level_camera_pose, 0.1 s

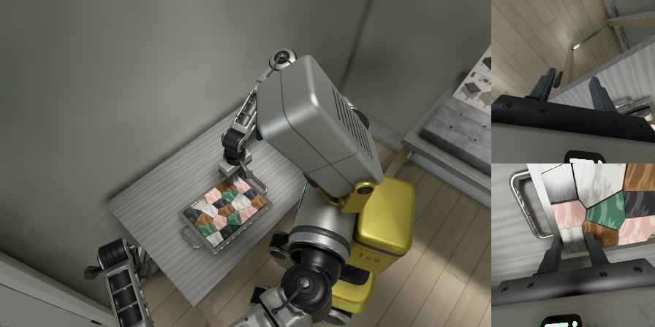R -32 927 592, 0 100 0, -72 0 -69, 42. L -285 884 227, 0 100 0, 3 0 100, 59. Base. Camera 1766, 0 82 58, 100 0 0
R492732398500600500428500431042 L429721307500600500503500600059 B500500500

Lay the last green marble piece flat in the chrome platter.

R492729398500600500428500431042
